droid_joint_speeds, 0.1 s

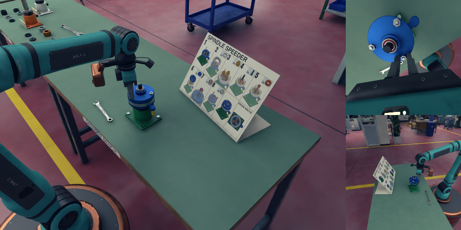R joints -15 -17 118 0 79 -145, 469 109 155, 0 0 -100, -34 -94 0, 19. Camera 118 -678 789, 43 61 -66, 82 -58 -1

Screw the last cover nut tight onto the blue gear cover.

[0.01, 0.00, 0.00, 0.00, 0.00, -0.02, 0.93]
